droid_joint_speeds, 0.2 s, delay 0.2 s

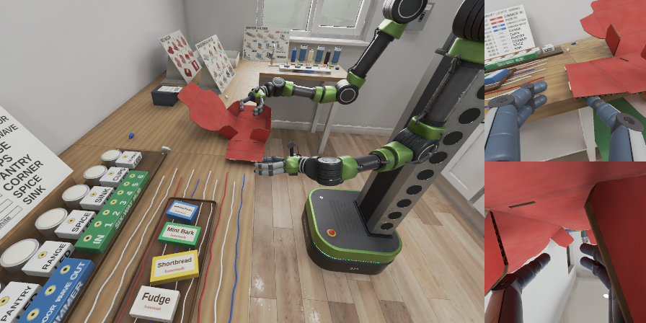R joints 4 11 84 66 -38 -168, 667 -67 70, 30 92 -24, -95 30 -1, 44, tips 0 -31 145, 12 30 146, -12 30 146. L joints 24 -6 97 68 -72 2, 603 273 18, 98 -9 -19, -15 -94 -30, 55, tips 0 37 146, 12 -35 147, -12 -35 147. Torso joints 550. Base. Camera 637 887 506, 4 -79 -62, -100 -8 4

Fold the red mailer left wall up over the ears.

[0.00, 0.00, 0.00, 0.00, 0.00, 0.00, 0.64, 0.000, 0.000, 0.000, 0.000, 0.000, 0.000, 0.000, 0.000, 0.000, -0.04, -0.02, 0.01, -0.03, 0.11, 0.07, 0.56, 0.000, 0.000, 0.000, 0.000, 0.000, 0.000, 0.000, 0.000, 0.000, 0.000, 0.000, 0.000, 0.00]
